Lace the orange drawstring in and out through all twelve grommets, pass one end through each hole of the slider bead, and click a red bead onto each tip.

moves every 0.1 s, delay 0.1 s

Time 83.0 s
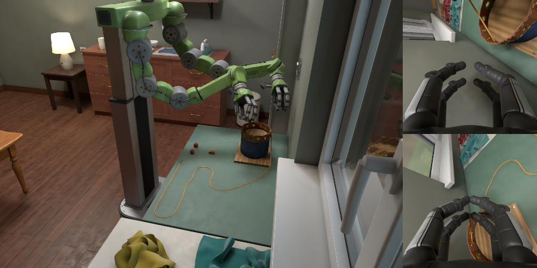C529 R556649560516553417437570532000t518494646i518507646m482508646r482491646e474642601 L600646583500550413497586550014t518515646i518485647m482485646r482515646e528626664

R506498505521514482500
R507498505524516481500
R506498504525517481500
R505498504524519482500
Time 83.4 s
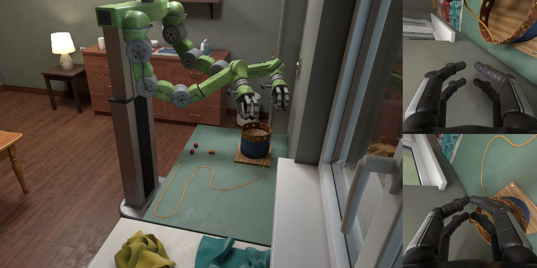C529 R559649562518569430463571560000t518494646i518507646m482508646r482491646e478638599 L600646583500550414497586550014t518515646i518485647m482485646r482515646e528626664

R505498504524520483500
R506500503523521484500
R506500502522522486500
R506501502520523487500
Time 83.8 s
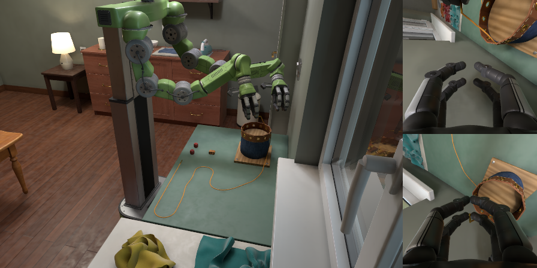C529 R562649564520584450499551586000t518494646i518507646m482508646r482491646e480632595 L600646583500550414497586550014t518515646i518485647m482485646r482515646e528626664

R506501502519524488500
R505502502517525489500
R505501501516525490500
R505502501514526490500
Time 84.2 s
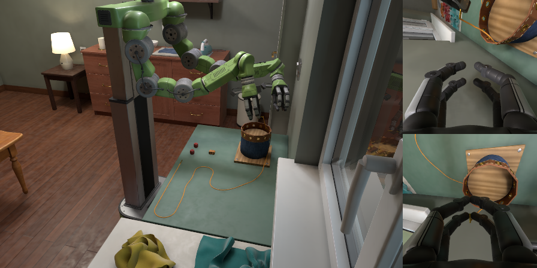C529 R565650565521592467536524590000t518494646i518507646m482508646r482491646e482627591 L600646583500550414497586550014t518515646i518485647m482485646r482515646e528626664

R505502500512526491500
R504503500511527492500
R504503500509527492500
R504503500507527491500
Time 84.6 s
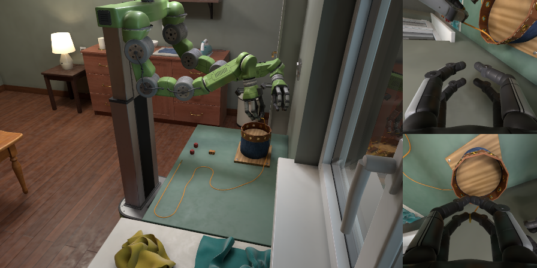C529 R567651566522594475565505576000t518494646i518507646m482508646r482491646e483624589 L600646583500550414497586550014t518515646i518485647m482485646r482515646e528626664

R504503499506527490500
R503503500505528489500
R503503500504528489500
R503503500502528487500
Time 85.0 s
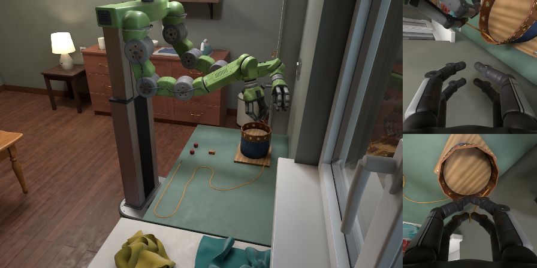C529 R569653566525593475591486540000t518494646i518507646m482508646r482491646e482624589 L600646583500550414497586550014t518515646i518485647m482485646r482515646e528626664

R503503500501528486500
R502503501500528484500
R502503501499528482500
R502503502498527479500
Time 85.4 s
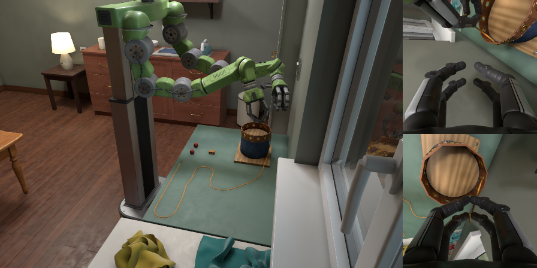C529 R571654565531589466595467501000t518494646i518507646m482508646r482491646e480627591 L600646583500550414497586550014t518515646i518485647m482485646r482515646e528626664

R502502502498527477500
R501502503497526476500
R502501503496525475500
R502501504495524474500
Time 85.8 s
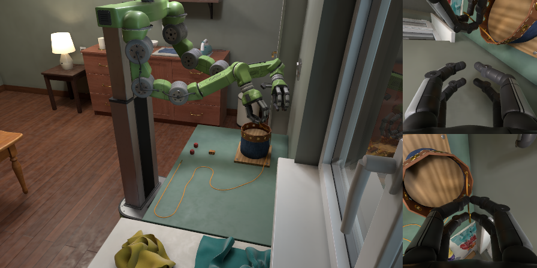C529 R573655566540576450574440469000t518494646i518507646m482508646r482491646e475633595 L600646583500550414497586550014t518515646i518485647m482485646r482515646e528626664

R502501504495523473500
R502501504494521472500 L497497499501500500500
R502501504494520472500 L495492498503499500500
R502500505494519473500 L487477494509496500500
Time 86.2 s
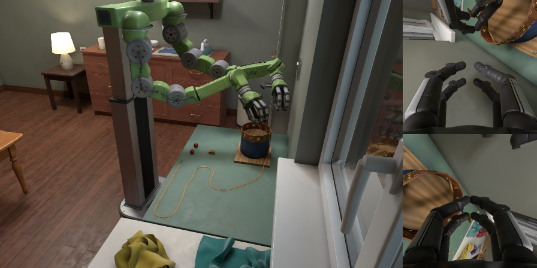C529 R574655566545556431534417456000t518494646i518507646m482508646r482491646e471639600 L600645583500551414497586551014t518515646i518485647m482485646r482515646e528626664

R501499505494518475500 L477460489518493500500
R501499504495516480500 L469450482525490498500
R500498503496514485500 L465449477528488495500
R499498502498509491500 L473463481522490495500
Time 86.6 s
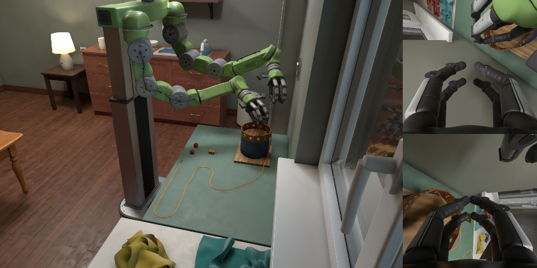C529 R575655568541535416493409459000t518494646i518507646m482508646r482491646e474641604 L592633579508568427492574567014t518515646i518485647m482485647r482515646e524621657

L486481491
hold
hold
L499499501500500500500
